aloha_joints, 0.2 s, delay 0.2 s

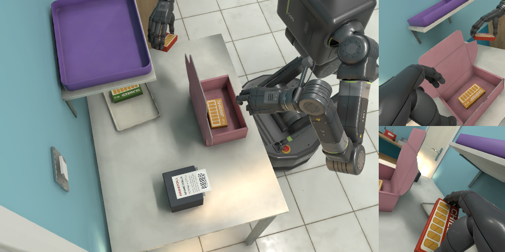R joints 72 72 -69 109 115 -29 -29, 512 -209 140, 21 43 -88, 63 63 46, 96, tips 15 -15 121, 21 111 122, 4 110 123, -12 110 120, -28 104 103. L joints 49 48 1 129 87 -98 25, 396 213 253, 0 -31 -95, -84 52 -17, 67, tips 15 -6 124, 24 -88 126, 6 -88 125, -10 -40 66, -22 -39 60. Torso joints 202. Base. Camera 805 645 1249, -18 -40 -90, -90 43 -2
[0.856, 0.845, 0.011, 2.249, 1.512, -1.703, 0.432, 0.70, 0.015, -0.006, 0.124, 0.024, -0.088, 0.126, 0.006, -0.088, 0.125, -0.010, -0.040, 0.066, -0.022, -0.039, 0.060, 1.253, 1.258, -1.204, 1.906, 2.004, -0.506, -0.502, 1.00, 0.015, -0.015, 0.121, 0.021, 0.111, 0.122, 0.004, 0.110, 0.123, -0.012, 0.110, 0.120, -0.028, 0.104, 0.103, 0.202, 0.000, 0.000, 0.000]

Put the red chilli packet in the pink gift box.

[0.855, 0.845, 0.009, 2.247, 1.510, -1.702, 0.430, 0.70, 0.015, -0.005, 0.124, 0.024, -0.088, 0.126, 0.006, -0.088, 0.125, -0.009, -0.040, 0.066, -0.021, -0.039, 0.060, 1.155, 1.413, -1.133, 2.221, 2.119, -0.523, -0.606, 0.99, 0.013, -0.007, 0.123, 0.021, 0.104, 0.124, 0.004, 0.106, 0.124, -0.012, 0.107, 0.121, -0.028, 0.104, 0.103, 0.202, 0.000, 0.000, 0.000]
